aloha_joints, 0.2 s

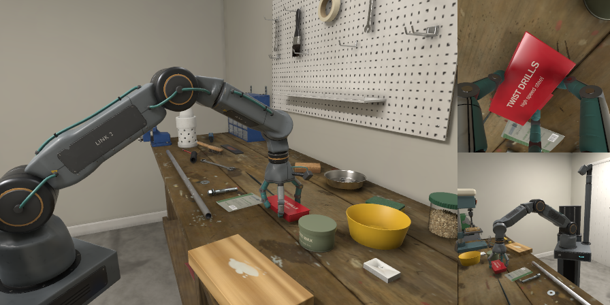R joints 39 53 67 -18 65 163, 562 -408 27, 6 -5 -100, -76 64 -8, 82, tips 0 -58 146, 35 27 146, -37 26 146. Torso joints 528. Camera -264 -652 421, 86 44 -25, 45 -89 -4
[0.682, 0.921, 1.163, -0.311, 1.142, 2.848, 0.58, 0.000, -0.058, 0.146, 0.035, 0.027, 0.146, -0.037, 0.026, 0.146, 0.528]

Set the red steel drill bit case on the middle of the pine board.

[0.690, 0.868, 1.159, -0.333, 1.213, 2.807, 0.47, 0.000, -0.041, 0.145, 0.026, 0.015, 0.144, -0.029, 0.016, 0.145, 0.528]
